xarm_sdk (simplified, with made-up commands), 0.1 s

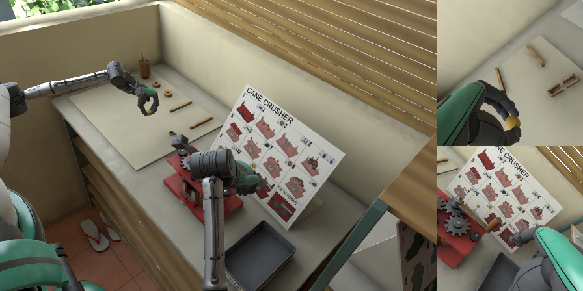R 511 -197 258, 0 1 -100, 98 18 0, 96, tips 15 -12 123, 23 106 124, 6 106 125, -10 40 66, -21 39 60. L 609 374 96, -1 0 -100, -99 -10 1, 13, tips 15 -33 124, 23 -60 125, 6 -63 125, -10 -43 56, -22 -42 51. Base. Camera 159 -502 846, 51 52 -68, 77 -63 9
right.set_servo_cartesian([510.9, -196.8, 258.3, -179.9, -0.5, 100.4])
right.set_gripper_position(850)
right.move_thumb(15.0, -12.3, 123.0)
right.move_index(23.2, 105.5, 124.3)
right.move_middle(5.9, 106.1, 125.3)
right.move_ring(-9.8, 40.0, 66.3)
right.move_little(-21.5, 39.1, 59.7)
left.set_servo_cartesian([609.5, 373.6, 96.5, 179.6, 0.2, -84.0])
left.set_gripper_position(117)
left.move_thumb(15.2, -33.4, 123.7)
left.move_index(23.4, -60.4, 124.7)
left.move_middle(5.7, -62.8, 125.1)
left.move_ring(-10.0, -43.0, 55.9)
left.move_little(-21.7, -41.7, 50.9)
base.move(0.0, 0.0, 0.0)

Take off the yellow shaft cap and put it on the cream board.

right.set_servo_cartesian([510.9, -197.0, 258.2, -179.8, -0.4, 100.3])
right.move_thumb(14.9, -11.9, 123.1)
right.move_index(23.1, 105.6, 124.3)
right.move_middle(5.9, 106.2, 125.3)
right.move_ring(-9.8, 40.0, 66.1)
right.move_little(-21.3, 39.1, 59.6)
left.set_servo_cartesian([609.8, 427.9, 80.1, 179.6, 0.2, -81.0])
left.set_gripper_position(0)
left.move_thumb(15.2, -47.4, 118.7)
left.move_index(22.4, -54.4, 122.7)
left.move_middle(5.7, -53.8, 121.1)
left.move_ring(-10.2, -43.3, 55.7)
left.move_little(-21.3, -41.5, 51.4)
